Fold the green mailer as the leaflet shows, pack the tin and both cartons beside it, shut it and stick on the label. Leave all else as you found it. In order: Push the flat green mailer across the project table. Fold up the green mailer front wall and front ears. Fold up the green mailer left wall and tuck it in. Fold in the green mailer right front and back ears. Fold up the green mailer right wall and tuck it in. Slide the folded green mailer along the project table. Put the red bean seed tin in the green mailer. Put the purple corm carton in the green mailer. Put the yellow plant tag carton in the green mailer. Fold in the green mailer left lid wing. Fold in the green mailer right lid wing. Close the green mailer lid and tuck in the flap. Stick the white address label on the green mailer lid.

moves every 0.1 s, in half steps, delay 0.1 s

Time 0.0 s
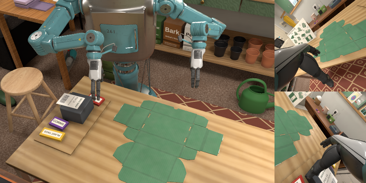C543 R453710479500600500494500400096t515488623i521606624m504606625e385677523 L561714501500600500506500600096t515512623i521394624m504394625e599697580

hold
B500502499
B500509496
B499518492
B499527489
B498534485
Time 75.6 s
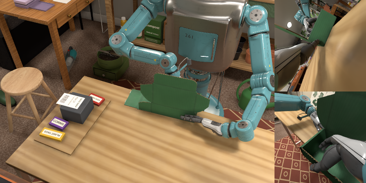C543 R557743493550585516494522403069t516505624i521590626m504588625e473698550 L562756448444583498565542437029t557396574i526356597m504349605e639713489

R501506507508478506500t499499500 Lt499500500i501503503
R500508509510474507500 Lt501500500i501499498
R498506508510474507500i501501500 Li501497495
R499506506510474507500 Lt499500500i501496493
R502508505507480503500 Li501496493
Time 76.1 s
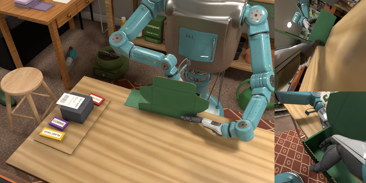C543 R557745496539586532513530405071t515504624i521591626m504589625e474694546 L562756448444583498565542437028t558397574i526360601m504349605e639713489

R501510503504490502500 Lt497499500i502496492
R498512504 L520502489t498499500
Rt499500500 L555504472503498499500i502497493
L586508471506494496500i502498495
L598516492512490492500i501500499
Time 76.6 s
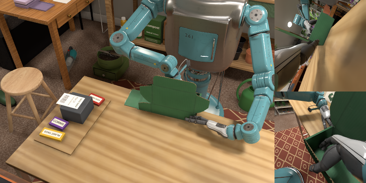C543 R557745496537586534517530406072t516503624i521591626m505588624e475693545 L572757444445584499567543439029t555396574i527356593m504349605e643711488

L589522526519486491500i500500502
L566522557525486489500i499501504
L547520581529488489500e579518554
L537518592529488489500e577512557
L532516598527490490500e572508559
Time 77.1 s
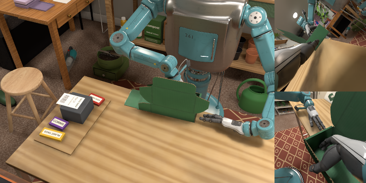C543 R557745496537586534517530406072t516503624i521591626m505588624e475693545 L589762460453587511577547458028t555396574i527357596m504349605e663715500

L529512601521494492500
L515506582513498495500
L495502544
R505508502 L483500514
R514504498 L482500505
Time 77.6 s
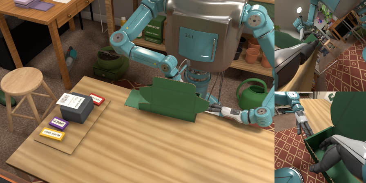C543 R557745496537586534517530406072t516502624i521591626m505588624e475693545 L591764477456588519581548465028t555396574i527357596m504349605e672716510

R522502495 L488500503
R527500493 L488502503m500497496
R527500493 L488502503
R528500491 L488502503m500497495
R529502494501498498500 L487502505m499496494
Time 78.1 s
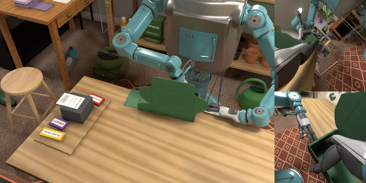C543 R562745494536587535515531406069t515502624i516586626m504587625e479694541 L589763477455587519580549465027t555396574i527357596m505351607e671717510

R531504494 L484502506m499495493
R530504496 L483502508m499495491
Lm498494490
R526504501 Lm498493489
Lm498493491
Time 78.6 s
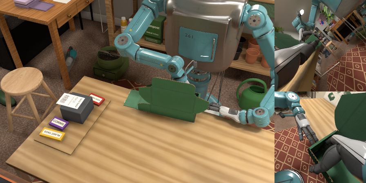C543 R563745493536587534513531406069t515501624i515582626m504587625e481694540 L589763477452586519579552466026t555396574i527357596m505353606e671718510

Lm498491490
hold
R523508502 Lm498491491
R523510502e510500492 Lm497489489
R521512503 L487504505m497490491
R520514505 L489504504m498488488
R515514507 L490502502m498490491
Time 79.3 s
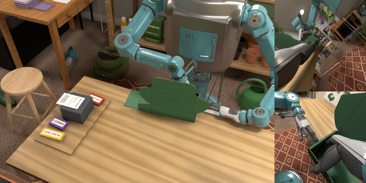C543 R563745493536587533513530406068t515501624i515581626m504587624e480694540 L589763477452586519579551466027t555396574i527357596m504352605e671718510

R509514509 L495502502m498489489
R504514511 L497500501
R499512511 L500500500m498491490
R500512509 L501498498
R498510508 L502498496
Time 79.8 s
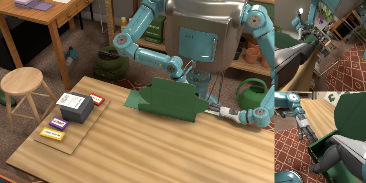C543 R562745493537587533516529406070t516502624i517585626m506589624e479694541 L591764477455587519580549466029t555396574i527357596m503346601e672717510

L504498495m500494492
R499510506 L509500495m501497496
Lm501501502
Lm501504506
Lm501505508
